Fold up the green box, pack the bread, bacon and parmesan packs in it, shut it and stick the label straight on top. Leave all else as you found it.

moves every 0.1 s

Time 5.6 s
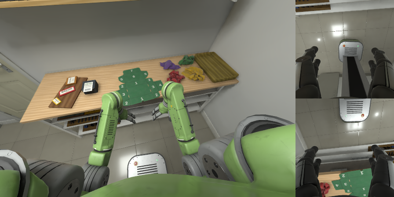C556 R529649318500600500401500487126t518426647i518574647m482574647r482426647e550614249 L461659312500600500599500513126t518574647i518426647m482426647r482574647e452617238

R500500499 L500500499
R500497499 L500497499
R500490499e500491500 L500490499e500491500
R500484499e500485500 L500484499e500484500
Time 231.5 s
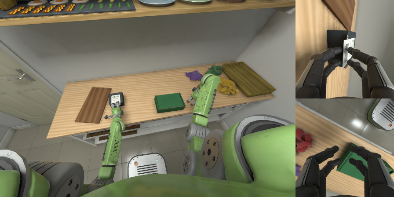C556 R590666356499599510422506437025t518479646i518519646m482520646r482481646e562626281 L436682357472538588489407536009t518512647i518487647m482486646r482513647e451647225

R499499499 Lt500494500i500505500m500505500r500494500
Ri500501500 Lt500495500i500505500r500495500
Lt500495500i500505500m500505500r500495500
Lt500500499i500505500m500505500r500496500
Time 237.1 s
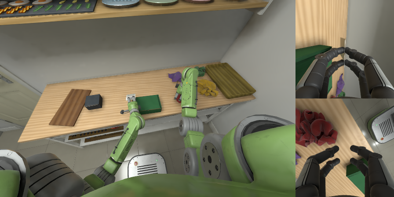C556 R563666369499600507461506408026t518479647i518521647m482521647r482479647e555622290 L473660357474535590491406534000t518505646i518494646m482493645r482505646e450646234

R467500516500482499500 L548500498
R467500516500482499500 L548500498500502500500
R467499516500482499500 L547500498
R466500516500482499500 L538506497500502500500
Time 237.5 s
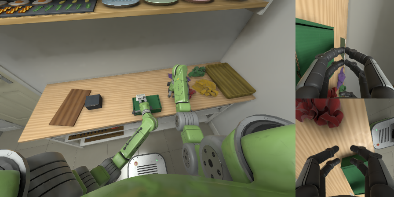C556 R549666376499600505487505401026t518479647i518521647m482521647r482479647e550619297 L493661357476535591491406533000t518505646i518494646m482493646r482505646e456646242

R466499516500482499500 L527512496
R466499516500483499500 L514518494
R466500515500484499500 L505520493
R461502507500489499500 L500520494
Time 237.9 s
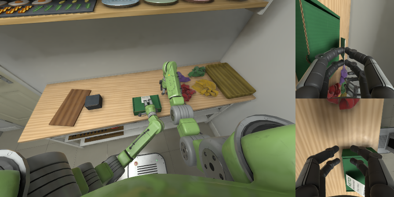C556 R537667382499600504509504400026t518479647i518521647m482521647r482479647e544615304 L501666355477535591492406533000t518505646i518494646m482493646r482505646e459646244

R457503499 L499516495
R455504495 L499509496
R455504494
R455504494500500501500
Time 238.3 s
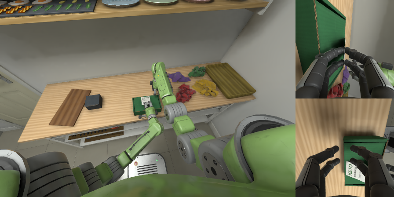C556 R517669382500600504516504401026t518479647i518521647m482521647r482479647e536615305 L501672354477535591492406534000t518505646i518494646m482493646r482505646e459646244

R455505494499500501500
R455505495
R458504495
R473502496
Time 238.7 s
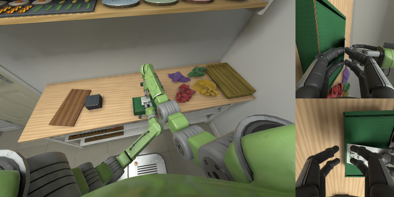C556 R499671380500600503516503401026t518479647i518521647m482521647r482479647e527613307 L501672354477535591492406534000t518505646i518494646m482493646r482505646e459646244

R490500498
hold
hold
hold
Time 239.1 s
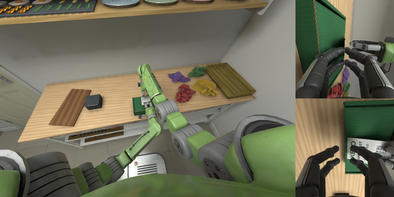C556 R496671380499600503516503401026t518479647i518521647m482521647r482479647e526613307 L501672354477535591492406534000t518505646i518494646m482493646r482505646e459646244

hold
R501499499
L501499499
R501499498 L501499499
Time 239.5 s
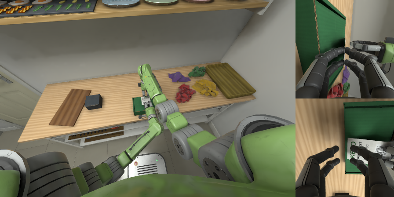C556 R497671380499600503516503401026t518479647i518521647m482521647r482479647e527613307 L501672354477535591492406534000t518505646i518494646m482493646r482505646e459646244

hold
hold
hold
R500507499 Lt500495498i500506497m500505498r500493497
R501516499499500499500 Lt500499500i500501500m500501500r500499500
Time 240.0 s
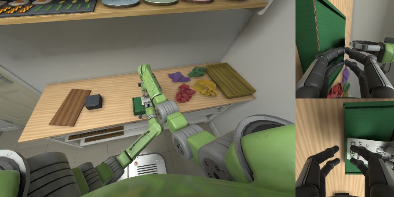C556 R497672380499600503516503401026t518479647i518521647m482521647r482479647e527613307 L501672354477535591492406534000t518505646i518494646m482493646r482505646e459646244

R501519499498500499500 Lt500501500i500499500m500499500r500501500
R500515499 Lt500502500i500499500m500498500r500502500
R500513499 Lt500502500i500498500m500498500r500502500
R500511498499500500500 Lt500503500i500497500m500497500r500503500
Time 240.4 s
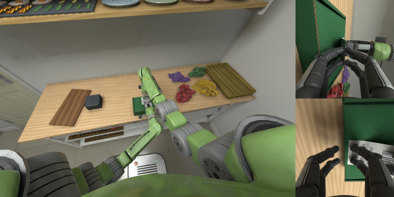C556 R497678380500600501516501401026t518479647i518521647m482521646r482479647e526614308 L501672354477535591492406534000t518508647i518492647m482491646r482507646e459646244

R501509498 Lt500508500i500492500m500492500r500508500
Li500494500m500492499r500508500
Li500495500m500493499
Lm500496499
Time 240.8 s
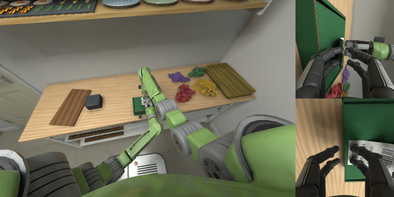C556 R497679381500600500516500401026t518479647i518521646m482521646r482479647e526613310 L501672354477534591492406533014t518515647i518485647m482481647r482515647e459647245

Ri500501502m500501502
Ri500501502m500501502
Lm500501500
Ri500501502m500501502 L500500501m500502500
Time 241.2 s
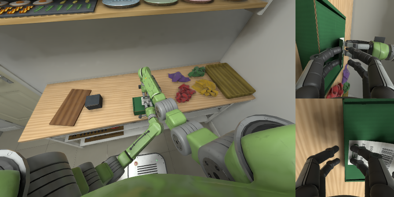C556 R497679381500600500516500401026t518479647i518521646m482521646r482479647e526613310 L501672354477535591492406534016t518516647i518484647m482479646r482516647e459646245

Lm500504501
Ri500502501m500502501 Lm500504501
Ri500502501m500502501
L500500500m500502500
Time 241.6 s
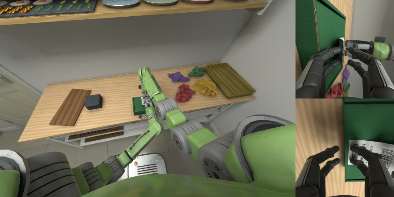C556 R497679381500600500516500401026t518479647i518521646m482521646r482479647e526613310 L501672355477535591492406534016t518516647i518484647m482483647r482516647e459646245

L501500497
L502499493
L503499487
Ri500502502 L503498481
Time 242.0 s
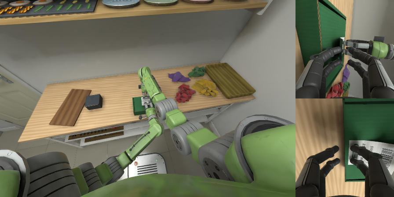C556 R497679381500600500516500401026t518479647i518521646m482521646r482479647e526613310 L502672353477535591492406534016t518516647i518484647m482483647r482516647e458647244

Rm500502502 L503498478
L503497477
R501503496501500500500 L499498477502499500500
R501493493502500500500 L490499477505499501500
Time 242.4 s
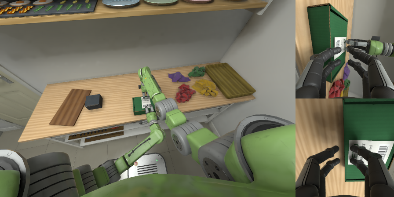C556 R497679381500600500516500401025t518479647i518520647m482520647r482479647e526613310 L503671342477534591491406533016t518516647i518484647m482483647r482516647e455647240

R502487487 L478499481506498502500
R503486479i500501500m500501500 L467498486505497502500
R504492471i500499499m500499499 L461498490504497501500
R505497468 L459498491503497501500
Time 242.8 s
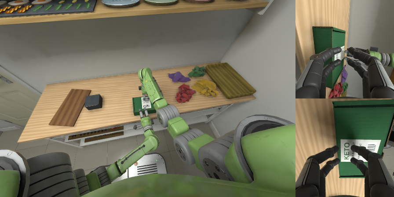C556 R498675373500600502516502401028t518479647i518523648m482522648r482479647e528618300 L490670336474527593492404526016t518516647i518484647m482483647r482516647e445647232

R504502472i500499499m500499499 L458499492502496501500
R503509480499500500500 L458499493502496501500
R502514488 L459500494502496501500
R501515495 L459500494503497501500
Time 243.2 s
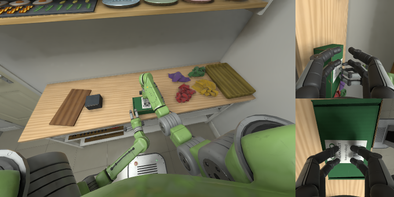C556 R500678365500600501516501401026t518479647i518521647m482521647r482479647e531623294 L473670333469525592492403523016t518516647i518484647m482483647r482516647e437644223

R500511498 L469499494502497500500
Rt500499500 L484499496501498500500
R501501498r500498501
R501494498
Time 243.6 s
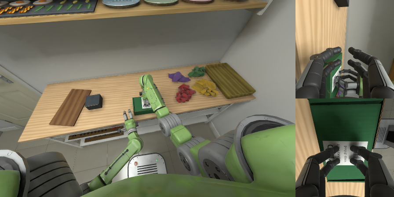C556 R500679365500600502516502401026t518479646i518521647m482521647r482479646e531624294 L464670332467523592492403521016t518516647i518484647m482483647r482516647e434643219

R502490493
R502490485 L501499499
R503497482
R502504488
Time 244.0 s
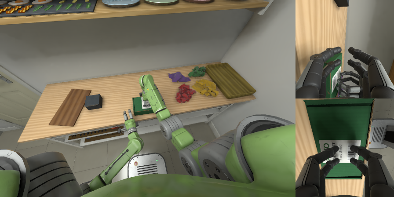C556 R500677360500600501516501401027t518478646i518521647m482521647r482478647e532625289 L465670332467523591492403522016t518516647i518484647m482483647r482516647e434643218

R501509495
R500511499
R501509500
hold
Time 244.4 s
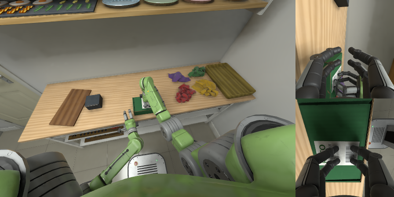C556 R500679359500600502516502401026t518479646i518521647m482521647r482480646e533626289 L465670332467523591492403521016t518516647i518484647m482483647r482516647e435643218

R501505498
hold
hold
Rr500498501
Rt500499501
